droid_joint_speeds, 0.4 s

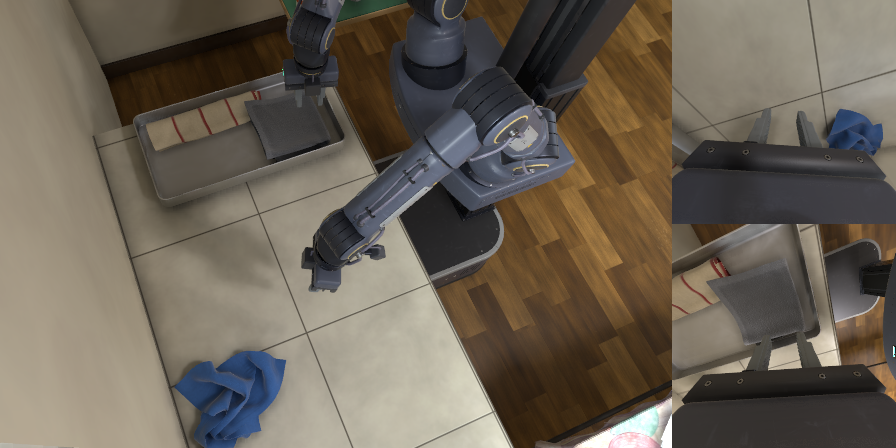R joints -9 28 15 109 -31 57 -33, 408 -108 153, 0 0 -100, -97 26 0, 36. L joints -16 39 -32 92 6 40 -38, 547 267 113, 19 -4 -98, 41 91 5, 36. Torso joints 516. Base. Camera 714 575 1230, -21 -33 -92, -92 39 7

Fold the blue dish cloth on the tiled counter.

[-0.17, 0.11, -0.01, -0.10, 0.01, 0.03, 0.30, 0.67, 0.30, 0.22, -0.03, -0.37, 0.28, -0.08, 0.13, 0.67, 0.001, 0.000, 0.000, 0.000]
